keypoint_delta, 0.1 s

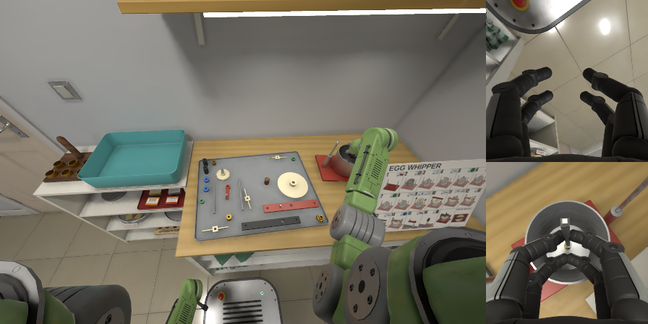R 523 580 532, 33 80 51, 84 0 -54, 1, tips 18 -8 146, 18 9 146, -18 5 145, -18 -4 145. L -262 1074 4, -23 97 -11, -45 -21 -87, 40, tips 18 28 147, 18 -28 147, -18 -28 147, -18 28 147. Base. Camera 1582, 0 77 64, 100 0 0

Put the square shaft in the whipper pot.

R500504500503500498495500503t500531480i501457467m500462470r500539470 L500500500502501503498499495i500500500m500500500r500501500 B500500500
